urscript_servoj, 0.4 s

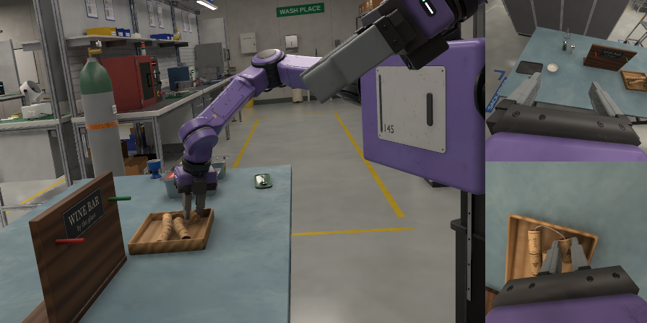R joints 118 67 43 110 50 87 107, 480 -395 32, 11 -28 -95, -99 -5 -10, 22. L joints 150 99 66 129 -65 -77 -146, 472 320 375, 79 -32 -52, -39 -92 -3, 94. Torso joints 752. Base. Camera 693 754 409, -29 -93 -22, -94 32 -9
servoj([2.0594, 1.1684, 0.7500, 1.9285, 0.8734, 1.5102, 1.8721]) # right
rq_move(195) # right
servoj([2.6197, 1.7208, 1.1579, 2.2593, -1.1267, -1.3494, -2.5397]) # left
rq_move(0) # left
set_torso([0.752])
set_base([0.000, 0.000, 0.0000])

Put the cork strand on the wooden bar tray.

servoj([2.0506, 1.1698, 0.7473, 1.9304, 0.8685, 1.4996, 1.8823]) # right
rq_move(255) # right
